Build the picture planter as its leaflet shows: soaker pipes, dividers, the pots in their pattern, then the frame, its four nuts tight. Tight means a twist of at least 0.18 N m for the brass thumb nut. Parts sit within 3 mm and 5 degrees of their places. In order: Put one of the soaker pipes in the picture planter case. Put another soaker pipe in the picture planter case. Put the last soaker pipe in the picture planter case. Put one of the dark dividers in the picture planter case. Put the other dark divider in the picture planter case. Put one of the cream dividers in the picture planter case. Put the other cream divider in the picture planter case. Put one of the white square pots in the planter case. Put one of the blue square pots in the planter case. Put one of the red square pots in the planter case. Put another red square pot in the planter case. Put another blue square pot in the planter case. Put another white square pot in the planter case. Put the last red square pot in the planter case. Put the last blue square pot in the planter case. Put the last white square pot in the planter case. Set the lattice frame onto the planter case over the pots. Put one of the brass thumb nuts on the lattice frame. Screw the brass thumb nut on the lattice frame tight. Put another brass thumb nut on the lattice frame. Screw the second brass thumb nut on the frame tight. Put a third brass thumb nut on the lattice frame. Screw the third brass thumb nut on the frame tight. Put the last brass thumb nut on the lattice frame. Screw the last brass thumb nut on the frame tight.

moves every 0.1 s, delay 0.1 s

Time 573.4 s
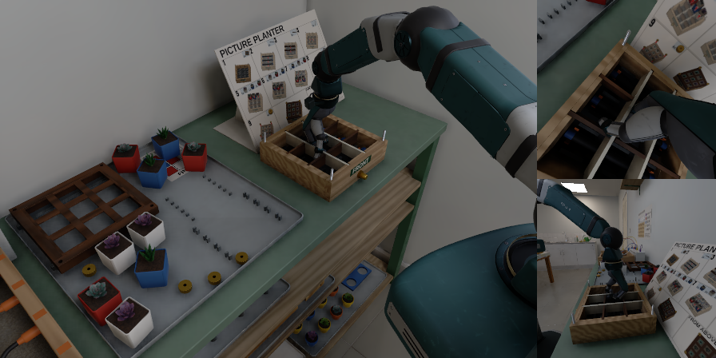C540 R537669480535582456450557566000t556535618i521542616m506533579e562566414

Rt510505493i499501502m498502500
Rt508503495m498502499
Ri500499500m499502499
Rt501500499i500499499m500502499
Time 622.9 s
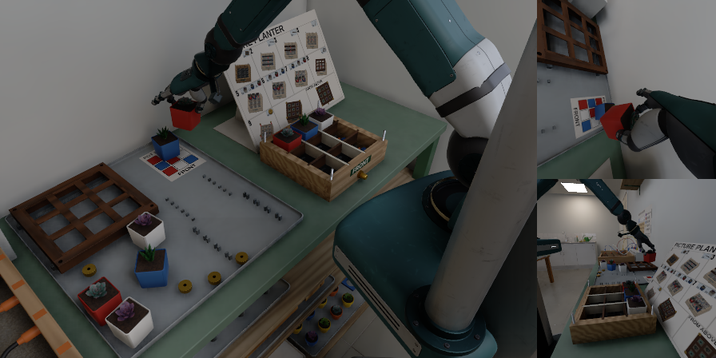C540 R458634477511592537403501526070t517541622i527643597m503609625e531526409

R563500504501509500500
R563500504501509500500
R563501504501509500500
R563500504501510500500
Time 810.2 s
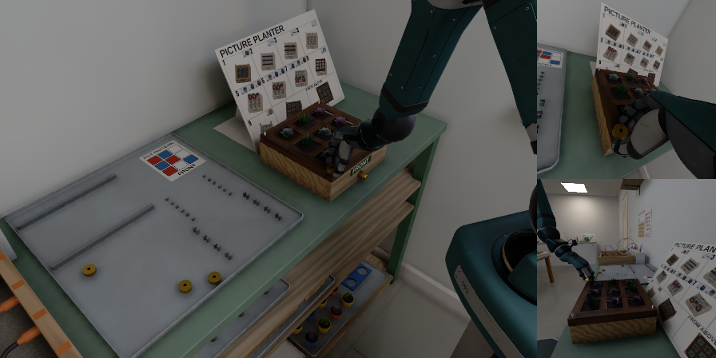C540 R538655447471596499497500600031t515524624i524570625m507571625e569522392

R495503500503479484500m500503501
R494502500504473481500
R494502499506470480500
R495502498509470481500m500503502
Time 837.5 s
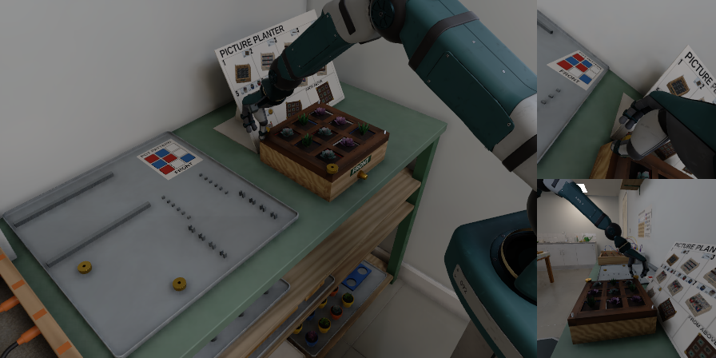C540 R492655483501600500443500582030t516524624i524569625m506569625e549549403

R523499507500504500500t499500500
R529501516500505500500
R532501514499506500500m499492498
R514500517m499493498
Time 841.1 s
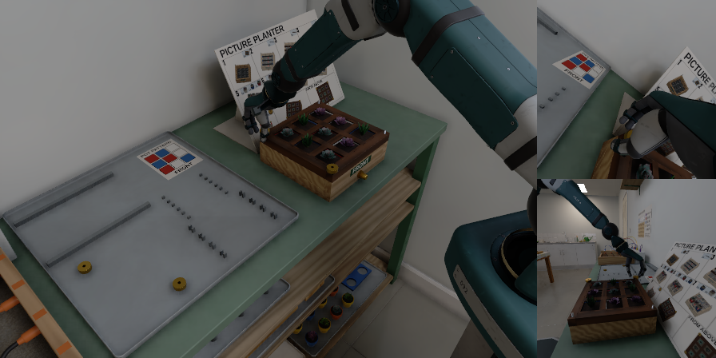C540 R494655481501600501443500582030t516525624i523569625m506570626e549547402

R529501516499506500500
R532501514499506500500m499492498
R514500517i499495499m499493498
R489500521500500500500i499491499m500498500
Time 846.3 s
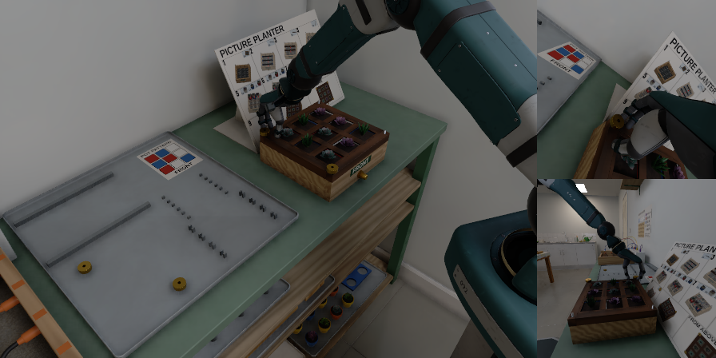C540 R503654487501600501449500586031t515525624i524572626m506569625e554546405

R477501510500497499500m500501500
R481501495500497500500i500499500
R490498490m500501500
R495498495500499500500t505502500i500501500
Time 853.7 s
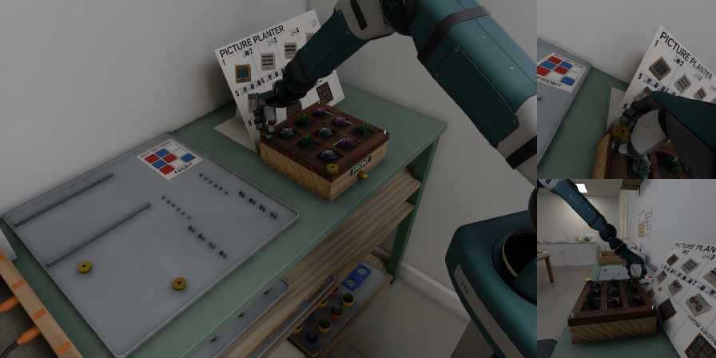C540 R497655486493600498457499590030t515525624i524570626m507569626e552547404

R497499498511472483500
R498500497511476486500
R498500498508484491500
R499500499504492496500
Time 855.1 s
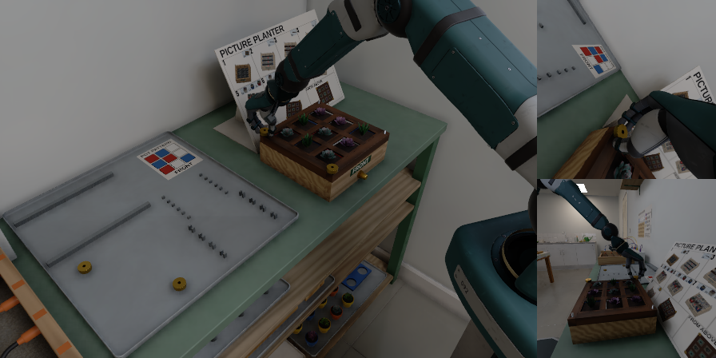C540 R497655486515597517424500565021t515528624i524564626m507563626e550547403

Rt504532487i497483494m499486493
Rt504530488
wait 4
R500498499
hold
hold
R501498500498503502500
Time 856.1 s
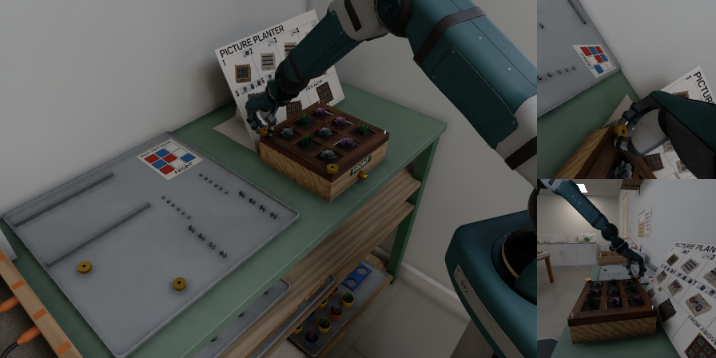C540 R497655486515597517424500565018t514530624i524564625m506563625e550547403

R501498500496507504500
R501497501495511506500
R502497501494513507500
R502497501494514508500
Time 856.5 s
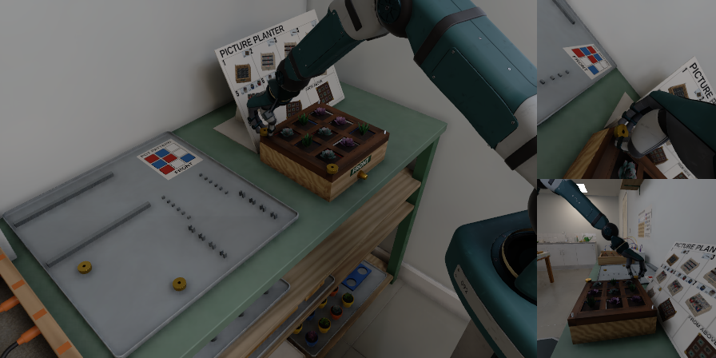C540 R497655486509599509434500575018t512530623i524563625m506563625e551548404

R502497501494514508500
R503497501494514508500t509530488m499485493
R503498501494514509500
R503498501495515509500t512529488m499484493
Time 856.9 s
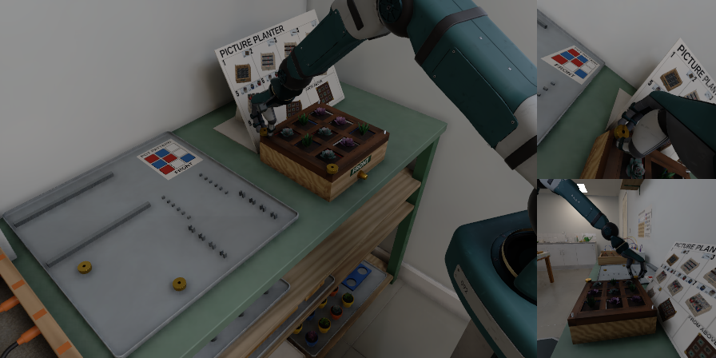C540 R497655486498600499450500587017t509531623i524562625m506563624e551548404

R503498501496514509500
R503498501496514510500
R504498501496514510500
R504499501497514510500
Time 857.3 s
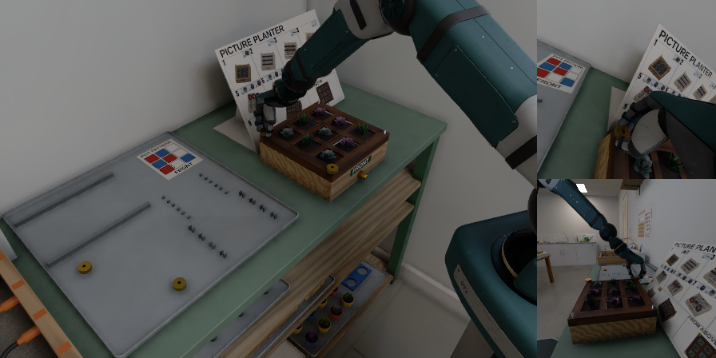C540 R497655486484599495469500595017t511531623i524562625m506563625e552547404

R504499500498514510500t511529488m500485494
R504499500498512509500
R504499500498510508500
Rt513529488m499484493
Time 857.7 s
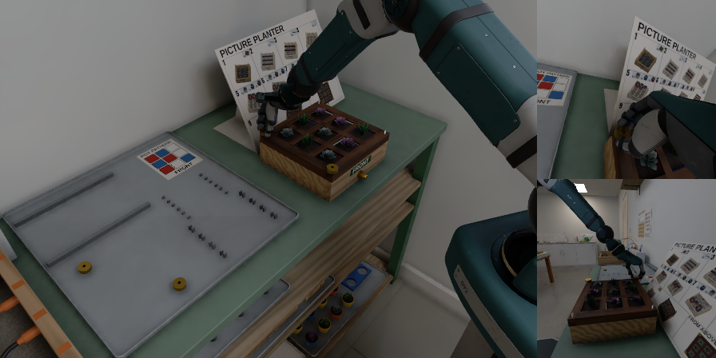C540 R497655486471595496485499599017t510531623i524562625m506564625e553546404

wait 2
Rt508515496i498492498m500491497
Rt499500500i500501500m501500500
Rt500498500i500502500m500502500
Rt500496500i500504500m500504500
Rt502495500i499506500m500505500
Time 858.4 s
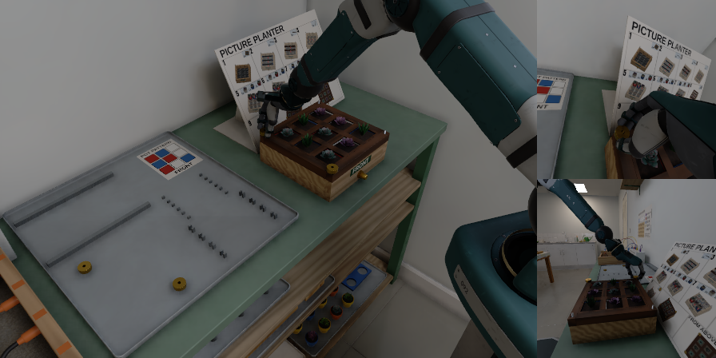C540 R497655486469595496486499599021t509529623i525564626m507566625e553546404

Rt504495500i499506499m500504500
Rt505497501i499504500m500501500
Ri500501500
R500500500
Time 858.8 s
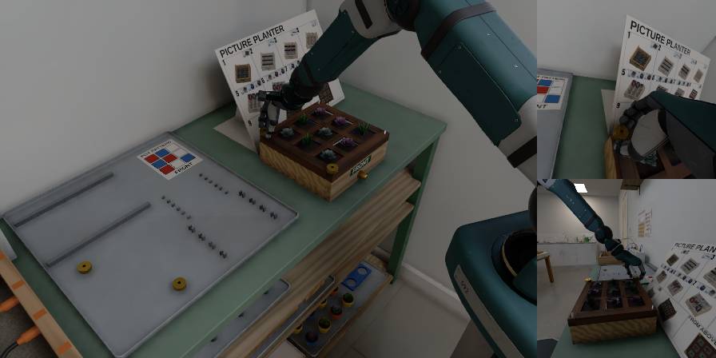C540 R498655486469595496486500599031t513524624i524570625m507570625e554546404

Ri500499500
hold
Rt501500500
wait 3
R500501500
hold
hold
R499487499t500497500i500503500m500504500
R498475495500499500500
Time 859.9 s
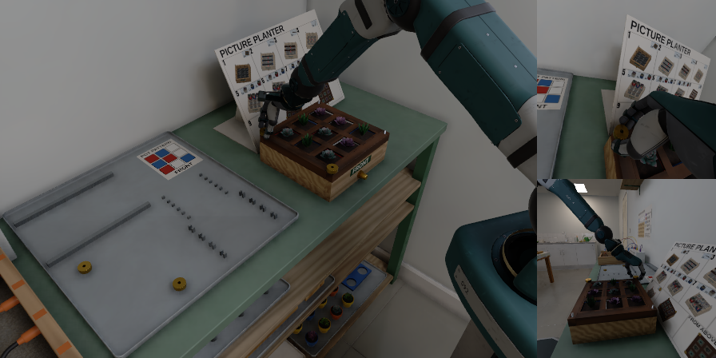C540 R498655486469595496486499599030t515524624i524569626m507569625e553546404

R491475478501495498500
R483487459501490497500m500501500
R477495449502487496500
R476498447502486495500
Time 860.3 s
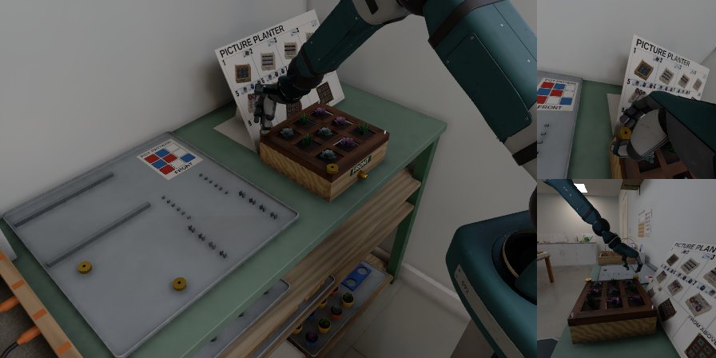C540 R494647477472596495479499598036t515521624i524572626m507573625e553537398

R476498446501485495500
R475499445501485495500
R475500445502484496500
R476500445502484496500
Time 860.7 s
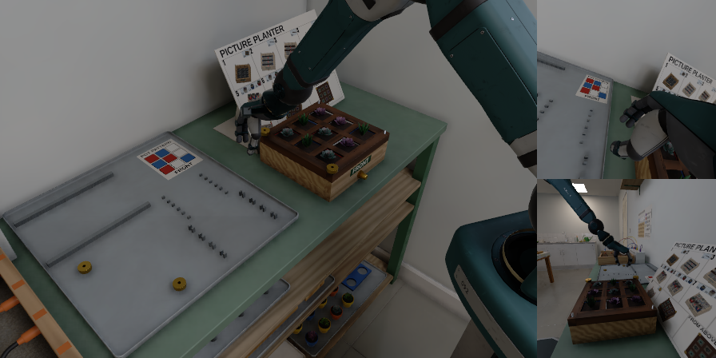C540 R485646455479598493459498591036t515521624i524572626m507573625e549531389

R475500445502484496500
R475500444502484496500
R475500444502483496500
R476500444502483496500
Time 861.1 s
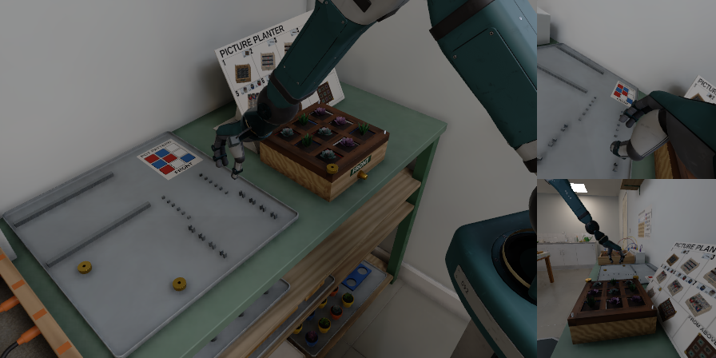C540 R475646430488599493437498577036t515521624i524572626m507573625e544526377

R476500444502483497500
R475500444503483497500
R476501443503482497500
R476503443503482497500
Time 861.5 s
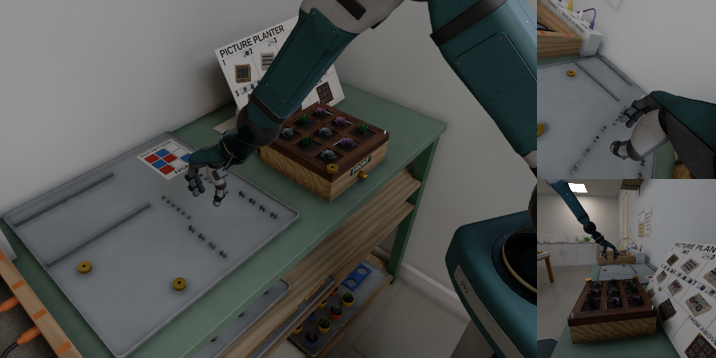C540 R466646408494600495419498559036t515521624i524572626m507573625e539524368

R476507444503483497500
R477514447503484497500
R482529458502487498500
R488541472501492499500
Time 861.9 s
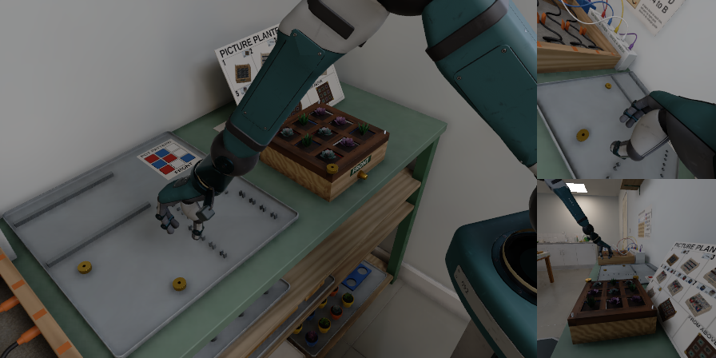C540 R457651386500600499407500538036t515521624i524572626m507573625e532528361

R494543485500496500500
R498536494
R500521498
R500507499
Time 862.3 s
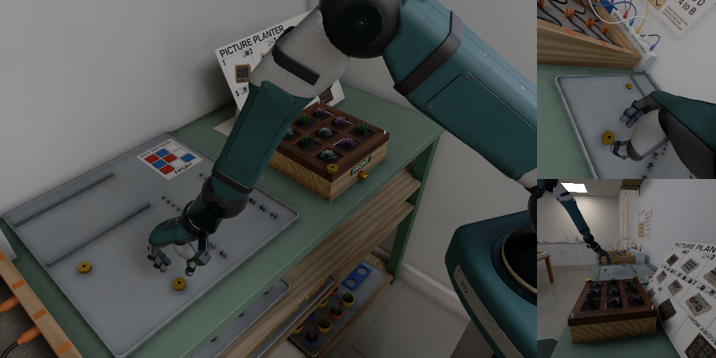C540 R455666381501600500405501533036t515521624i524572626m507573625e525536361

hold
hold
R500510500
R499521501501499500500
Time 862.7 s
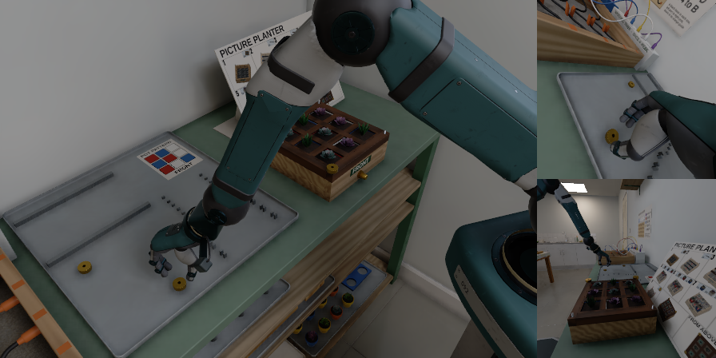C540 R455667381500600500406500533036t515521624i524572626m507573625e524538362

R499523501
R500517500
R501509500
hold
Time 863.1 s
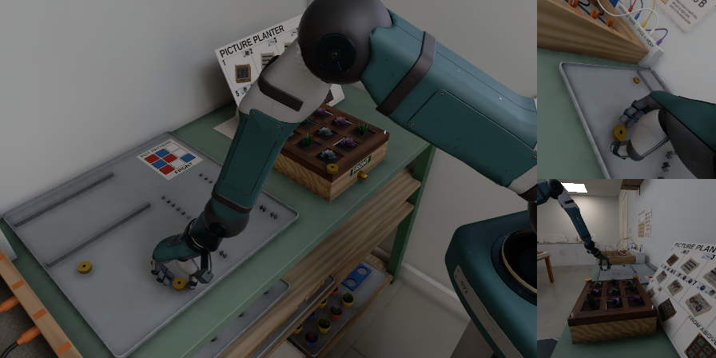C540 R455675381500600500405500532036t515521624i524572626m507573625e521544363

hold
hold
Rt500505500i500494500m500495500
hold
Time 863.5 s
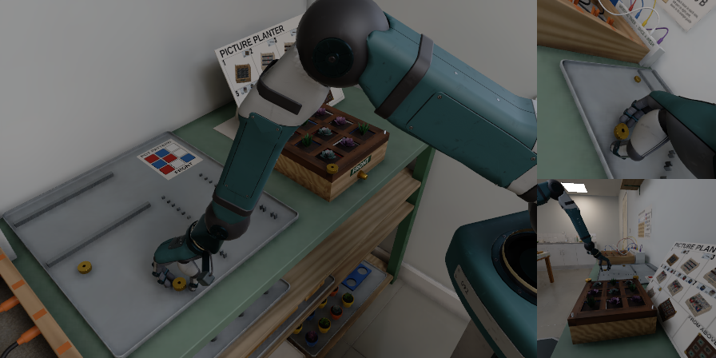C540 R455676381500600500405500532035t515522624i524572626m507572625e520545363

Rt500505500i500494500m500495500
Rt500504500i500494500m500495500
Rt500504500i500494500m500495500
Rt500504500i500494500m500495500
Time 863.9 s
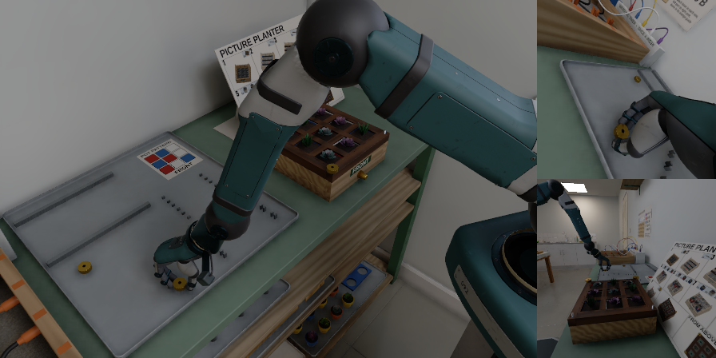C540 R455676381500600500405500532024t515527624i524565626m507566625e520545363

Rt500499500i500499499m500495500
Rt500502499i500497499m500499499
Rt501508498i499495498m500498498
Rt501511498
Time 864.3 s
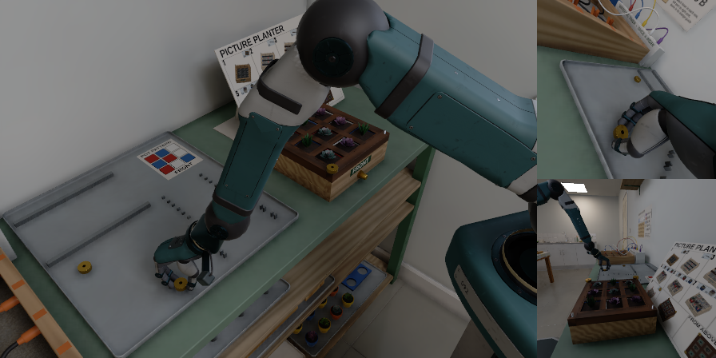C540 R455676381500600500405500532021t515527624i524562625m507563625e520545363

hold
Rt501509498i499495499m500497500
hold
hold
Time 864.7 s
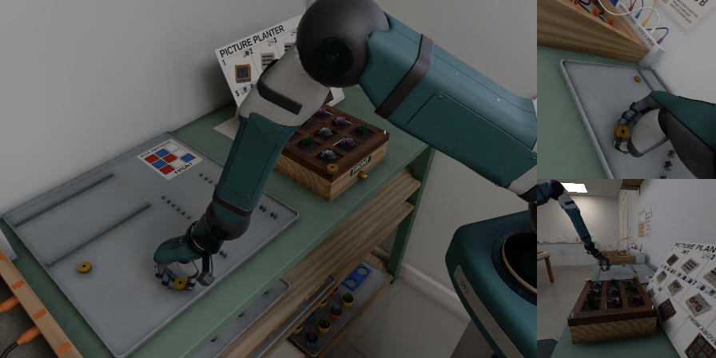C540 R455676381500600500405500532020t515528624i524563626m507564625e520545363

R500485500
R500469500
R500453500
R500445500
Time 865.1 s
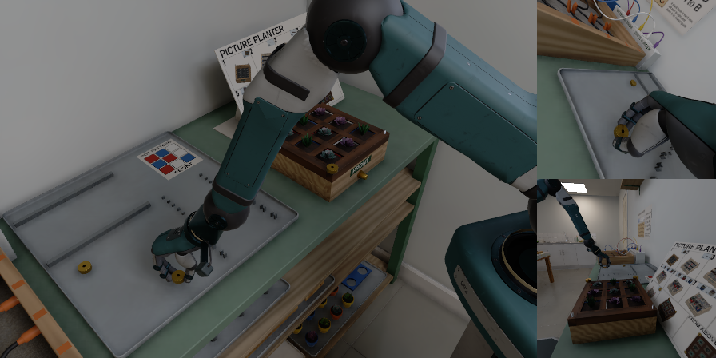C540 R455668381500600500405500532020t515528624i524563626m507564626e523540362

R503442506500502500500
R508445513500503500500t502509498i499493498m499496498
R515455527500506500500t502511498m499495498
R522467540500509499500t502511497
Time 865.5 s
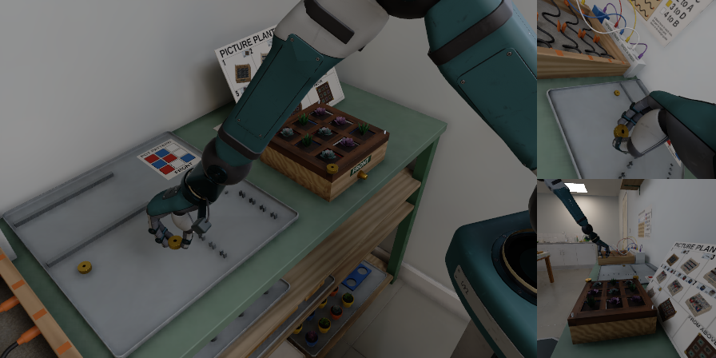C540 R457645385499600501406499535020t515528624i524563626m506563625e535525359

R526480548499511499500
R529489552500512500500i498493498
R530496554500512500500
R531499555500512500500
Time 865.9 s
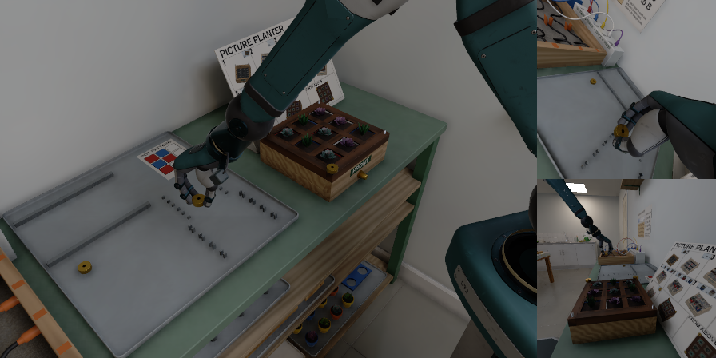C540 R469637407499600500414500551019t515529624i524563626m506563625e546518366

R531500555500512500500
R531500555500512500500
R531500555500512500500
R531500555500512500500
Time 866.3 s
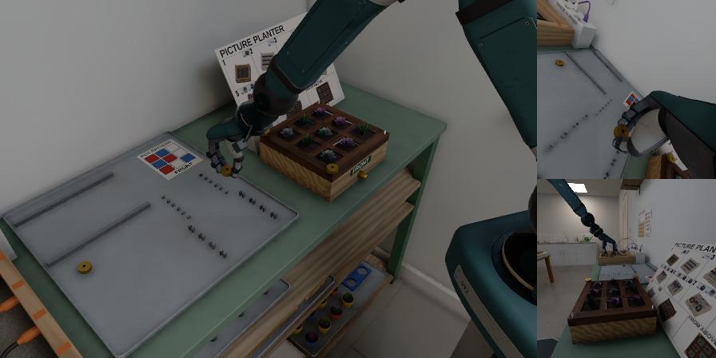C540 R481637429500600500425500566019t515529624i524563626m506563625e550519374

R531500555500512500500
R532500555500511500500
R532500555501511500500
R532500554501510500500
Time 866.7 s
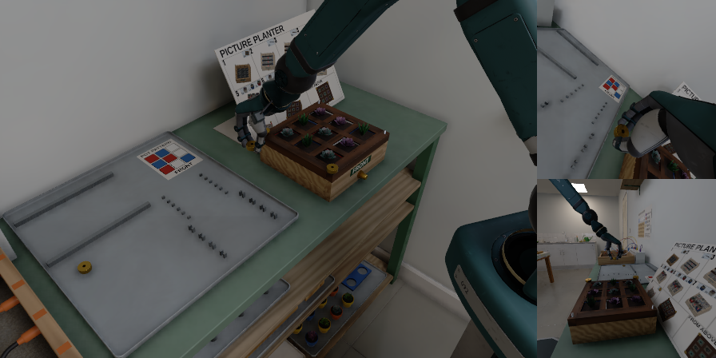C540 R492637448500600500435500576019t515529624i524563626m506563625e554521381

R532500554501510500500
R532500554500510500500
R531500554500510500500
R531500554500509500500
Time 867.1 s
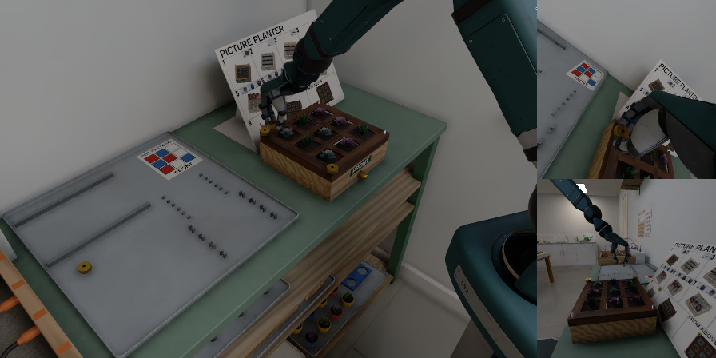C540 R506637473500600499449500586019t515529624i524563626m506563625e559528393

R532500553501509500500
R532499553501509500500
R531499553501508500500
R531500553501508500500
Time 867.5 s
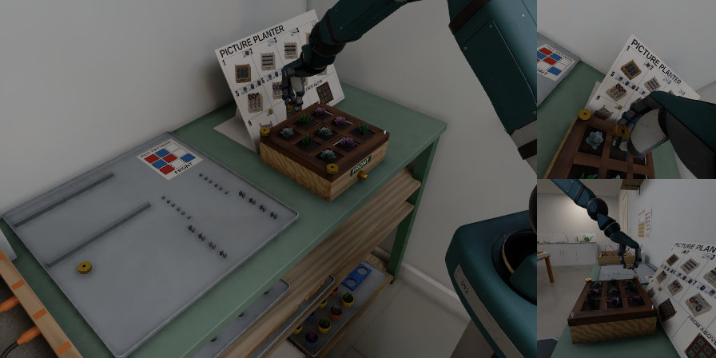C540 R518637495500600499460500592019t515529624i524563626m506563625e563536403

R531501553501508500500
R531502553501507500500
R530505552501507500500
R528510549501506500500
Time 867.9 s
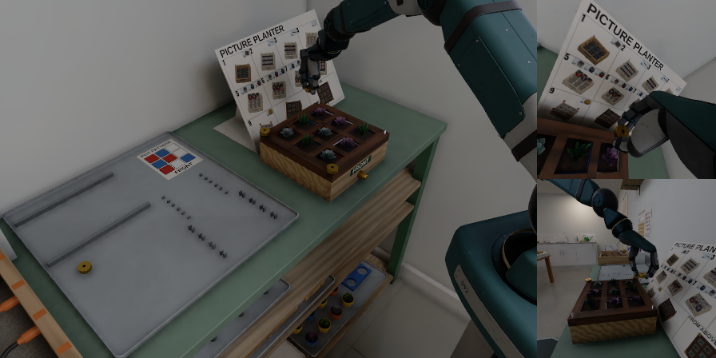C540 R529638514500600500469500595019t515529624i524563626m506563625e567547411

R520522533501504500500
R510530515
R502526504t500511497
R500515501
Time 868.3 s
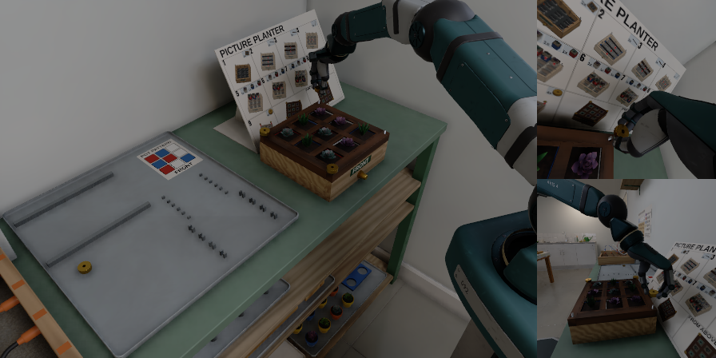C540 R536647526500600500474500597019t515529624i524563626m506563625e569564418

R500506500
Rt501509498i499493498m501497499
Rt501507498i499494498
R500500500
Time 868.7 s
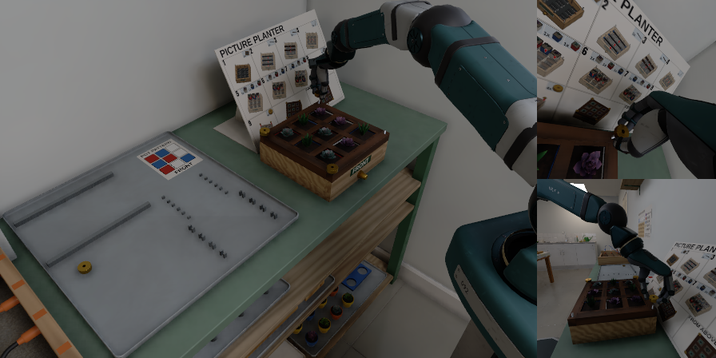C540 R536650526500600500474500596019t514529624i524563626m507563625e569567419

R500501500t502507498
R501504500m500498499
R501507500
R501509500
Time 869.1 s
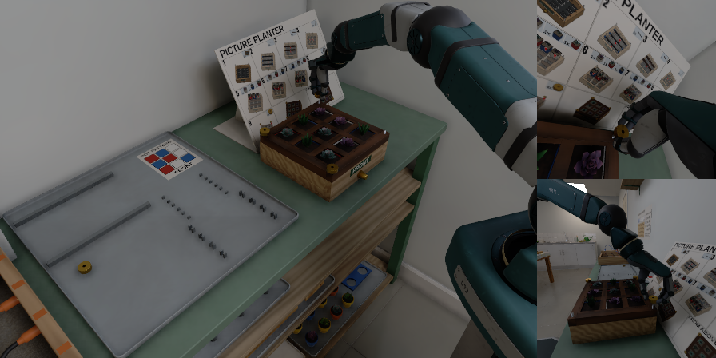C540 R536651526500600500474500596020t514528624i524562625m507563625e569568419

R500509500
hold
R500502499499500500500
hold
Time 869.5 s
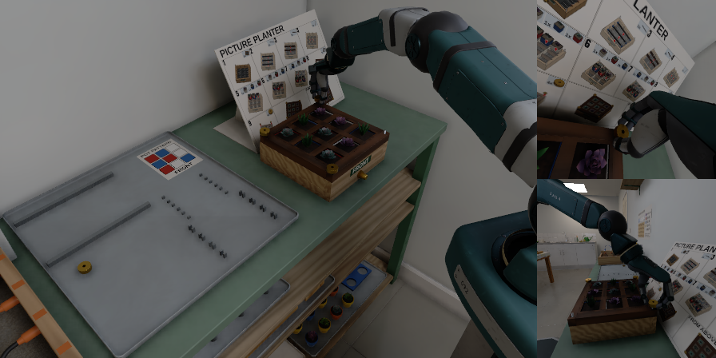C540 R536654526500600500474500596020t514528624i524562626m507563625e569570420

hold
Rt501506499i499495499
Rt500502500i500498500m500499500
R500500500t500499500i500501500m500501500
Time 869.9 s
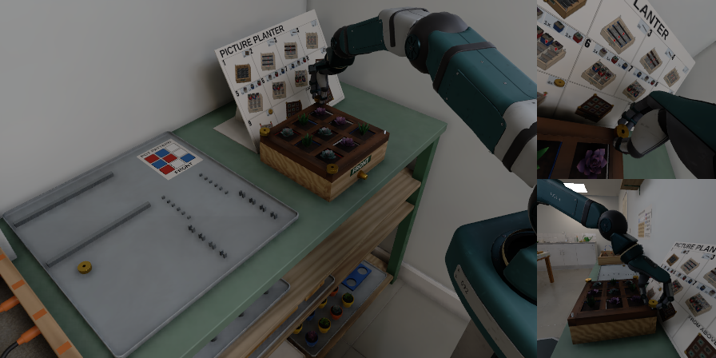C540 R536654526500600500474500597020t514528624i524563626m507564625e569570420

Rt500497500i500503500m500503500
Rt500496500i500504500m500504500
Ri500503500
Rt500499500i500504500m500503500
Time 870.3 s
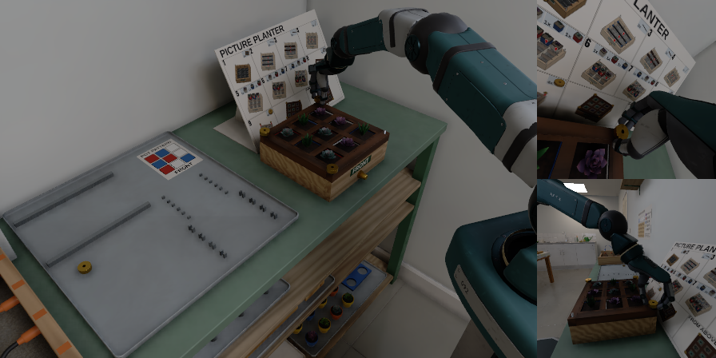C540 R536654526500600500474500597027t514525624i524566626m507567625e569570420

hold
Rt501500500
hold
Ri500500499
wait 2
R497501498501496498500
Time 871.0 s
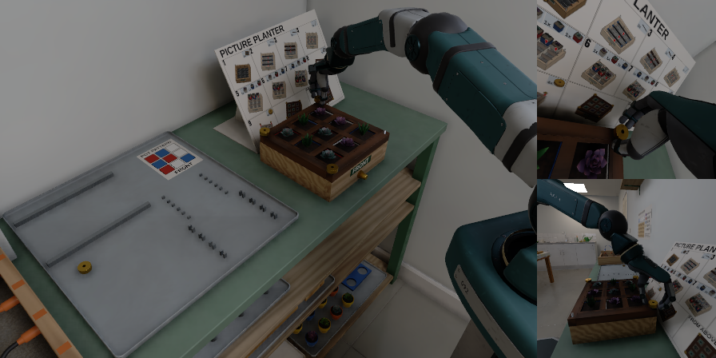C540 R536654526500600500474500597030t515524624i524569625m507569625e569570420

R494502497502492495500
R492502496502490494500
R494501496502491495500
R501500495502495497500
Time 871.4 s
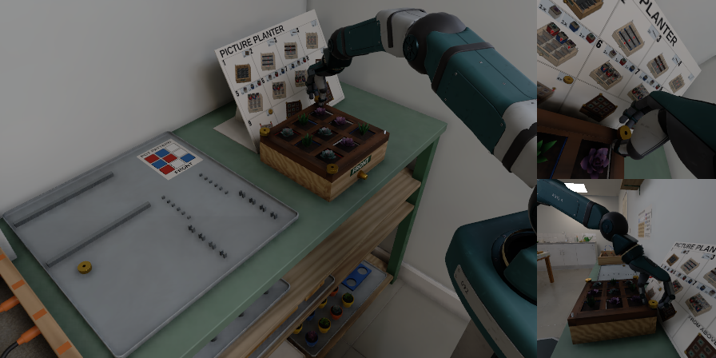C540 R534655525505600502465500594030t515524624i524569625m507569625e568570419

R507500493501499499500
R509500496500501500500
R510501499
R520501501499503500500m499494498
